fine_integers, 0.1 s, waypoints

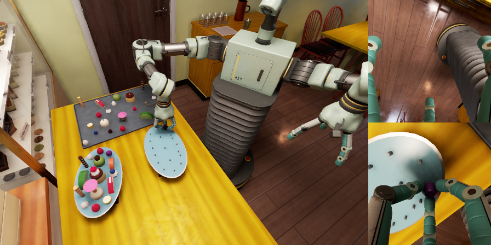R 456 -251 90, 0 0 -100, -92 39 0, 20, tips 0 -18 146, 16 9 146, -16 9 146. L 392 312 311, 0 0 -100, 35 -94 0, 142, tips 0 82 147, 71 -41 147, -71 -41 147. Base. Camera 925 107 766, -59 -32 -74, -51 86 4
45646,-25051,8956,-17345,26144,42,2030,0,-1763,14599,1615,930,14613,-1563,929,14600,39200,31157,31093,30885,5621,-19,14210,0,8201,14657,7110,-4105,14652,-7109,-4104,14653,0,0,0

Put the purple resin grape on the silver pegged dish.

45652,-25053,8037,-17349,26160,88,538,0,-1056,14305,799,505,14215,-747,394,14200,39213,31126,31099,30976,5551,-35,14210,0,8202,14656,7110,-4105,14652,-7109,-4104,14653,-10,12,-1
